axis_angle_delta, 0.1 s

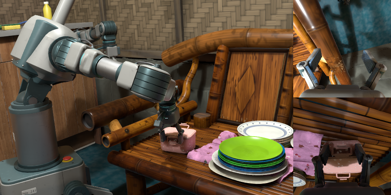R 469 -287 69, 14 11 -98, -58 82 1, 63. L 424 158 281, 0 0 -100, 0 100 0, 96. Base. Camera -199 -1374 577, 45 86 -25, 88 -48 -7

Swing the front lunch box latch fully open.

right position: 0.1 0.1 -0.1; rotation: -0.79 0.61 -0.03 1.1
left position: 0.0 0.0 0.0
base: 0.0 0.0 0.0
